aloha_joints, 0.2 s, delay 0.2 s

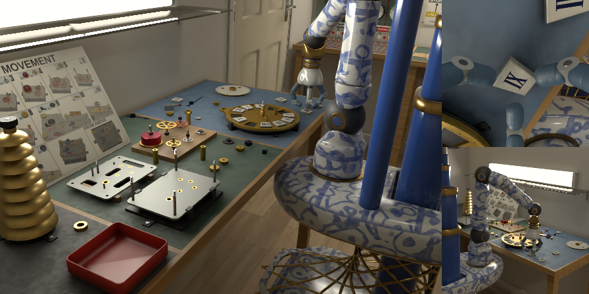R joints 8 -4 -45 130 -3 52 140, 236 -244 798, 0 0 -100, -98 19 0, 40, tips 0 -28 132, 25 14 132, -24 13 132. Torso joints 320. Base. Camera -137 1118 1269, 42 -81 -41, -88 -47 2
[0.142, -0.064, -0.777, 2.272, -0.057, 0.911, 2.449, 0.28, 0.000, -0.028, 0.132, 0.025, 0.014, 0.132, -0.024, 0.013, 0.132, 0.320, 0.000, 0.000, 0.000]

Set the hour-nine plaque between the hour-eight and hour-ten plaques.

[0.145, -0.036, -0.780, 2.296, -0.040, 0.871, 2.440, 0.28, 0.000, -0.028, 0.132, 0.025, 0.014, 0.132, -0.024, 0.013, 0.132, 0.320, 0.000, 0.000, 0.000]
